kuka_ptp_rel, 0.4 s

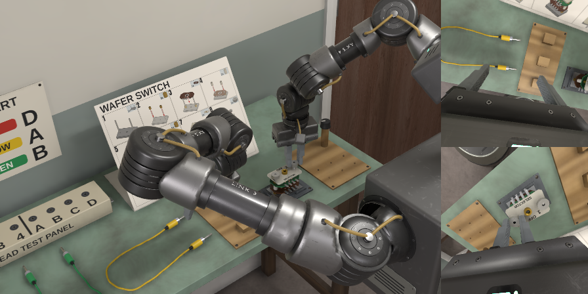R joints 118 -4 -131 87 -48 29 -157, 546 -29 95, 0 0 -100, 35 94 0, 20. L joints 119 40 -119 127 -68 -12 -5, 520 273 130, 41 1 -91, 3 -100 0, 100. Torso joints 669. Base. Camera -419 842 1120, 67 -44 -60, -58 -81 -6

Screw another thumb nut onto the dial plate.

R: PTP_REL {A1 -3.71, A2 1.73, A3 6.19, A4 -1.62, A5 -8.14, A6 -2.97, A7 32.59}
R: GRIP(15.2)
